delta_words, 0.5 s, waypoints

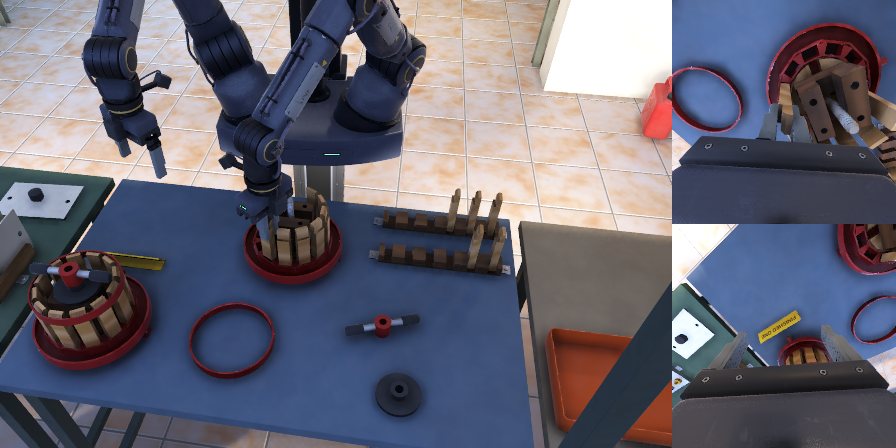R -385 684 870, 0 100 1, 80 0 -60, 100. L -133 797 784, 0 100 0, 62 0 78, 15. Base. Camera 931, 0 70 71, 100 0 0

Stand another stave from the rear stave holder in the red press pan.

R right 0 cw 1 L down 22 cw 1 close 15 B500500500
